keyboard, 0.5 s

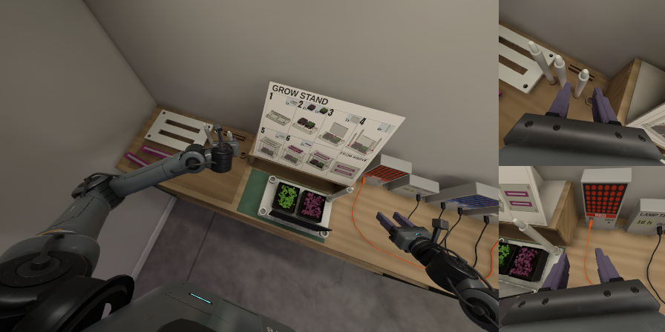R 497 648 57, 0 71 71, 100 0 0, 50. L -88 649 363, 0 71 70, 100 0 0, 41. Base. Head 20 69. Camera 853, 0 93 36, 100 0 0

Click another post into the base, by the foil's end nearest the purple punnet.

L> d1 f21 w33
